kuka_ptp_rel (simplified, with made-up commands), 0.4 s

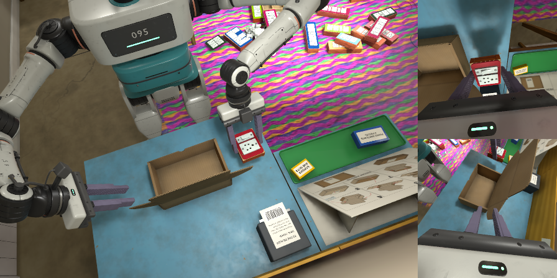R joints 85 41 -69 69 -66 92 -76, 545 -169 221, -7 59 -80, 96 26 10, 32. L joints 112 51 -115 123 -105 70 79, 471 213 125, 38 2 -93, -6 100 0, 75. Torso joints 341. Base. Camera 811 48 917, -45 6 -89, 30 95 -9

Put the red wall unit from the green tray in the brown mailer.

R: PTP_REL {A1 0.97, A2 -11.37, A3 -0.70, A4 -21.10, A5 4.48, A6 3.32, A7 7.62}
L: PTP_REL {A1 -3.40, A2 -21.12, A3 4.13, A4 -8.16, A5 2.02, A6 1.73, A7 12.19}
L: GRIP(73.3)
SET_torso({t1 0.9})
